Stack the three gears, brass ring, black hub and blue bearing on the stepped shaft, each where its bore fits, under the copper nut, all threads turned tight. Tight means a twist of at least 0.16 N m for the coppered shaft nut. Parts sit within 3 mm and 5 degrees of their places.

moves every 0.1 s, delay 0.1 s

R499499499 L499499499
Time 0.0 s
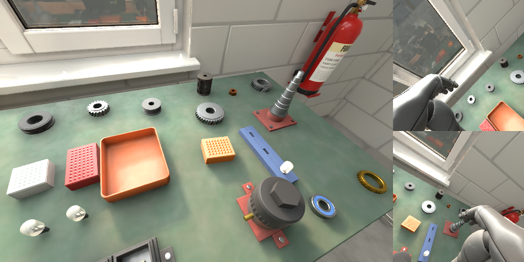C547 R552500293500600500484500599096t515488623i521606624m504606625r487607622l472604602e613487226 L466481299500600500516500401096t515512623i521394624m504394625r487393622l472396602e420487246 E490524

R500495497 L500495497
R500487495501500500500e499487493 L500486495501500500500e501489497
R500477493e499474487 L500477493502500500500e501480494
R500470493502500500500e498466486 L500469492e503475495
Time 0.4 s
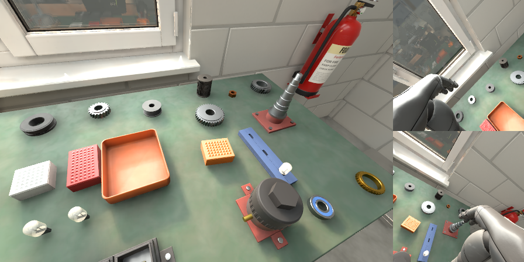C546 R552500294500600500484500599096t515488623i521606624m504606625r487607622l472604602e612487226 L466481300500600501516501401096t515512623i521394624m504394625r487393622l472396602e421487247 E490524

R499471496e497466491 L500471495e506477499
R499475501e497467494 L499476501e505479500
R499476503e497468494 L499477503e504479499
R499479502e498470494 L498479502e503481499
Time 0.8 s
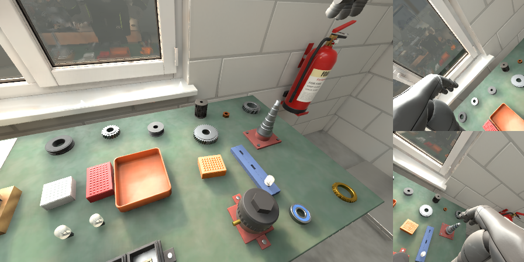C541 R550505305500600501484499599096t515488623i521606624m504606625r487607622l472604602e609490234 L464486311500600501517501401096t515512623i521394624m504394625r487393622l472396602e421495257 E490524

R499479500500500500500e498471495 L499480500e503481499
R499481501e499472497 L499482501e502483500
R499486503499500500500e500473498 L499487503499500500500e500485501
R499494503e500481500 L498495504e499492502
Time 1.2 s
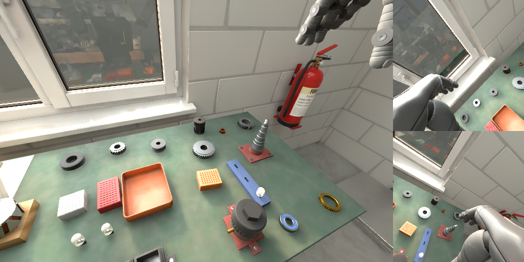C537 R548511314500600500483500599096t515488623i521606624m504606625r487607622l472604602e607491240 L462492319500600501517501401096t515512623i521394624m504394625r487393622l472396602e421500264 E490524

R499500502 L498501503
R499501501
hold
L500496497
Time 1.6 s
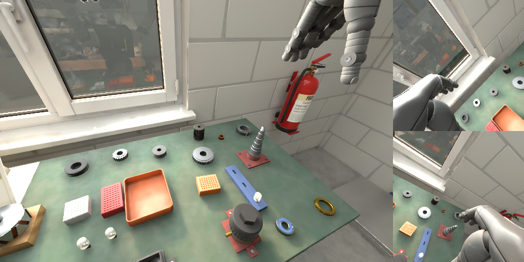C537 R548514316500600499483500599096t515488623i521606624m504606625r487607622l472604602e607491242 L462495322500600500517500401096t515512623i521394624m504394625r487393622l472396602e420502265 E490524

hold
B500499499
B502493496
B505482489
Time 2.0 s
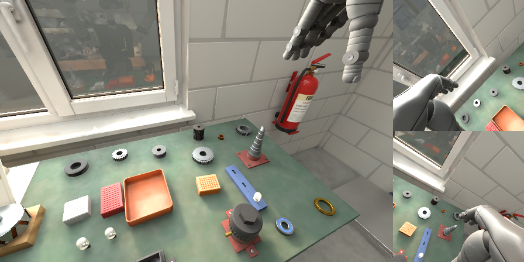C536 R548513316500600500483500599096t515488623i521606624m504606625r487607622l472604602e608491242 L462495321500600500517500401096t515512623i521394624m504394625r487393622l472396602e420502265 E490524

B507471483
B509461477
B512452471
B513446467
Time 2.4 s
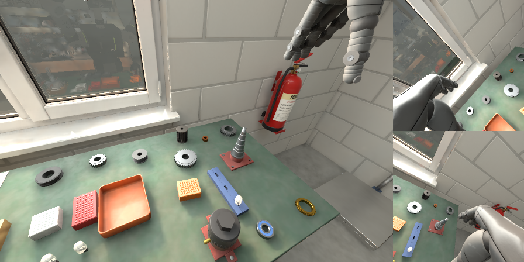C537 R548513316500600500483500599096t515488623i521606624m504606625r487607622l472604602e608491242 L462495322500600500517500401096t515512623i521394624m504394625r487393622l472396602e421501266 E490524

B514442465
B514439463
B514439463
B513441465
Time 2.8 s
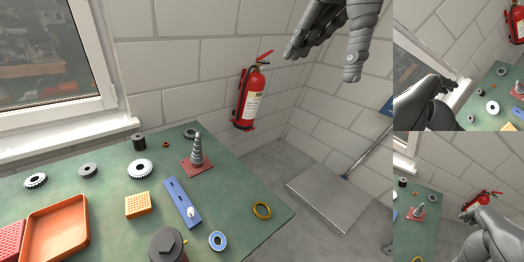C537 R548513316500600500483500599096t515488623i521606624m504606625r487607622l472604602e607491241 L462495321500600500517500401096t515512623i521394624m504394625r487393622l472396602e420501265 E490524

B513445467
B512451470
B510458474
B508467480
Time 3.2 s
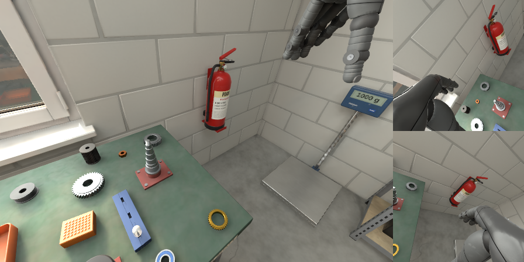C537 R547513316499600500483500599096t515488623i521606624m504606625r487607622l472604602e604491241 L461495321500600500517500401096t515512623i521394624m504394625r487393622l472396602e416501263 E490524

B506477486
B503488492
hold
hold
